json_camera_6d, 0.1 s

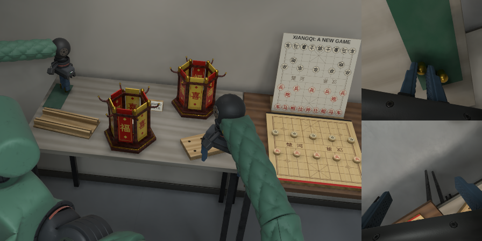R 125 133 1370, -4 78 62, -86 -35 38, 110. L -539 -157 2112, -5 78 62, -79 -41 46, 16. Base. Camera 1256, 4 -78 -63
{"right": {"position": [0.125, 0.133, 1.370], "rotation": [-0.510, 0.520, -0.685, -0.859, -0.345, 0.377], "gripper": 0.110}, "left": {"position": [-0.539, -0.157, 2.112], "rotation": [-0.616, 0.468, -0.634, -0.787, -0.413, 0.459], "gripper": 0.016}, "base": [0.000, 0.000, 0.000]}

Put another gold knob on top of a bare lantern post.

{"right": {"position": [0.125, 0.133, 1.370], "rotation": [-0.510, 0.520, -0.685, -0.859, -0.346, 0.377], "gripper": 0.110}, "left": {"position": [-0.539, -0.165, 2.106], "rotation": [-0.616, 0.469, -0.634, -0.787, -0.413, 0.459], "gripper": 0.000}, "base": [0.000, 0.000, 0.000]}
